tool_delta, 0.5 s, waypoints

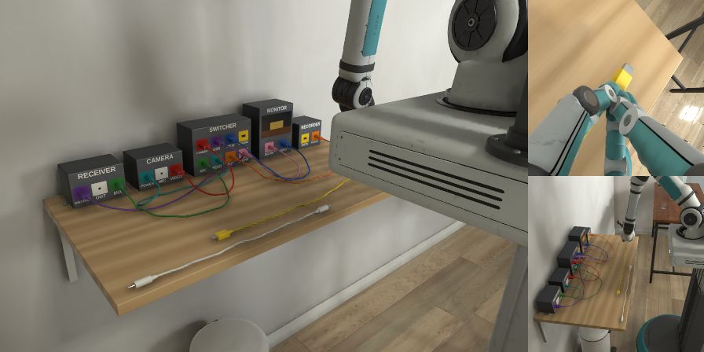R 304 346 1022, 43 75 51, 58 21 -79, 2, tips 0 -8 149, 1 2 147, 3 10 152, -7 7 149, -10 -6 148. Base. Camera 1336, 0 38 93, 100 -1 0

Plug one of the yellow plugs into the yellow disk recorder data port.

R564487566507494489552t500534474i459511461m472455455r528463460l540516462 B500500500
